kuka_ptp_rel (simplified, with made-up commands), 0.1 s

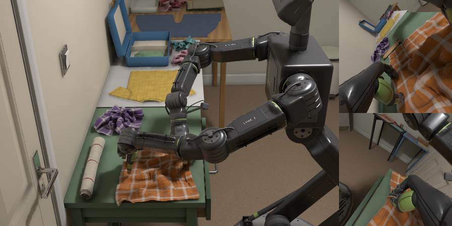R joints 82 10 -100 84 104 -44 -23, 407 122 840, -13 1 -99, 0 100 1, 0, tips 16 38 123, 24 50 126, 6 49 124, -10 43 56, -22 42 51. L joints 69 22 -71 47 105 -62 -80, 625 111 812, 18 -5 -98, -3 100 -5, 45, tips 15 -17 124, 24 -77 125, 7 -77 125, -10 -40 66, -22 -39 59. Torso joints 385. Base. Camera 398 1498 1828, 4 -87 -50, -100 -3 -3

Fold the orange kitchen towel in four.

L: PTP_REL {A1 -0.17, A2 -0.64, A3 0.20, A4 -1.38, A5 0.10, A6 -0.05, A7 -0.96}
L: GRIP(44.9)
